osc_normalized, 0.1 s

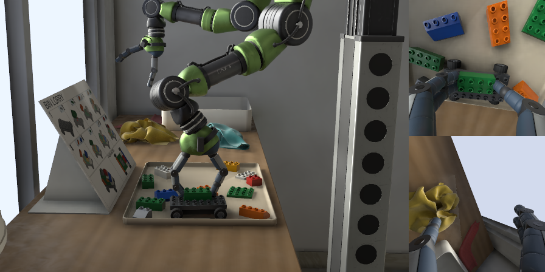R 622 -371 253, 58 -4 -81, 78 -25 57, 126, tips 0 -75 146, 12 74 147, -12 74 147. L 365 409 57, 2 1 -100, -100 -9 -3, 57, tips 0 36 144, 12 -38 146, -12 -38 146. Base. Camera 328 1616 453, 2 -98 -22, -100 -2 1

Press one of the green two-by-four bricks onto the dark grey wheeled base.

[0.000, 0.000, 0.000, 0.000, 0.000, 0.000, -1.00, 0.000, 0.000, 0.000, 0.000, 0.000, 0.000, 0.000, 0.000, 0.000, 0.001, 0.001, 0.034, 0.000, 0.000, 0.000, 0.33, 0.000, 0.000, 0.000, 0.000, 0.000, 0.000, 0.000, 0.000, 0.000, 0.000, 0.000, 0.000]
